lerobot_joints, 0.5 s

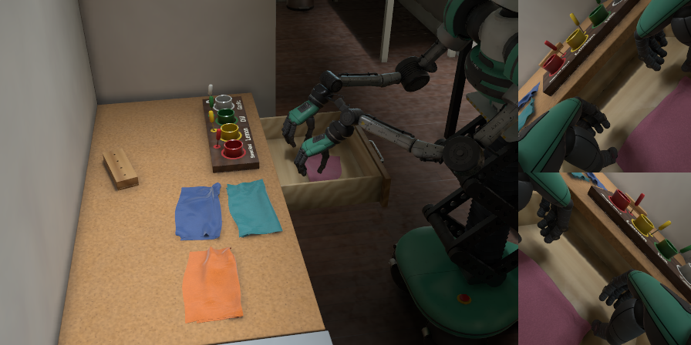R joints 30 23 -21 89 24 -63 6, 599 -188 745, 4 0 -100, 97 25 4, 31, tips 15 24 124, 21 70 125, 4 70 125, -12 71 122, -27 73 109. L joints 50 11 -54 78 16 -65 38, 593 -16 749, 2 1 -100, -97 25 -2, 31, tips 15 -24 124, 21 -70 126, 4 -70 125, -12 -70 122, -28 -73 109. Torso joints 222. Base. Camera 949 1468 1763, -11 -82 -56, -99 14 -1
{"right_j1.pos": 30.5, "right_j2.pos": 22.8, "right_j3.pos": -21.2, "right_j4.pos": 89.2, "right_j5.pos": 24.4, "right_j6.pos": -62.6, "right_j7.pos": 5.6, "right_grip.pos": 33, "right_thumb_x.pos": 15.0, "right_thumb_y.pos": 23.8, "right_thumb_z.pos": 124.5, "right_index_x.pos": 21.0, "right_index_y.pos": 69.8, "right_index_z.pos": 125.2, "right_middle_x.pos": 4.1, "right_middle_y.pos": 70.2, "right_middle_z.pos": 125.3, "right_ring_x.pos": -12.4, "right_ring_y.pos": 70.6, "right_ring_z.pos": 122.0, "right_little_x.pos": -27.2, "right_little_y.pos": 72.8, "right_little_z.pos": 108.9, "left_j1.pos": 49.8, "left_j2.pos": 11.4, "left_j3.pos": -54.4, "left_j4.pos": 78.2, "left_j5.pos": 15.9, "left_j6.pos": -65.1, "left_j7.pos": 37.6, "left_grip.pos": 33, "left_thumb_x.pos": 15.0, "left_thumb_y.pos": -23.9, "left_thumb_z.pos": 124.3, "left_index_x.pos": 20.8, "left_index_y.pos": -70.2, "left_index_z.pos": 125.5, "left_middle_x.pos": 3.9, "left_middle_y.pos": -70.0, "left_middle_z.pos": 125.2, "left_ring_x.pos": -12.3, "left_ring_y.pos": -70.2, "left_ring_z.pos": 121.9, "left_little_x.pos": -27.8, "left_little_y.pos": -72.7, "left_little_z.pos": 108.9, "t1.pos": 221.7, "forward.pos": 0.0, "left.pos": 0.0, "turn_left.pos": 0.0}

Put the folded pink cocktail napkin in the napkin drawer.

{"right_j1.pos": 30.1, "right_j2.pos": 23.4, "right_j3.pos": -20.7, "right_j4.pos": 91.9, "right_j5.pos": 24.3, "right_j6.pos": -63.9, "right_j7.pos": 6.2, "right_grip.pos": 33, "right_thumb_x.pos": 15.1, "right_thumb_y.pos": 23.2, "right_thumb_z.pos": 124.2, "right_index_x.pos": 20.9, "right_index_y.pos": 69.8, "right_index_z.pos": 125.2, "right_middle_x.pos": 3.9, "right_middle_y.pos": 70.0, "right_middle_z.pos": 124.8, "right_ring_x.pos": -12.3, "right_ring_y.pos": 70.7, "right_ring_z.pos": 122.0, "right_little_x.pos": -27.4, "right_little_y.pos": 72.1, "right_little_z.pos": 108.9, "left_j1.pos": 49.8, "left_j2.pos": 12.1, "left_j3.pos": -54.1, "left_j4.pos": 81.1, "left_j5.pos": 15.5, "left_j6.pos": -66.8, "left_j7.pos": 38.0, "left_grip.pos": 32, "left_thumb_x.pos": 14.9, "left_thumb_y.pos": -23.3, "left_thumb_z.pos": 124.5, "left_index_x.pos": 21.1, "left_index_y.pos": -70.3, "left_index_z.pos": 125.9, "left_middle_x.pos": 3.9, "left_middle_y.pos": -70.3, "left_middle_z.pos": 125.1, "left_ring_x.pos": -12.5, "left_ring_y.pos": -70.6, "left_ring_z.pos": 122.2, "left_little_x.pos": -27.9, "left_little_y.pos": -72.5, "left_little_z.pos": 108.9, "t1.pos": 221.7, "forward.pos": 0.0, "left.pos": 0.0, "turn_left.pos": 0.0}
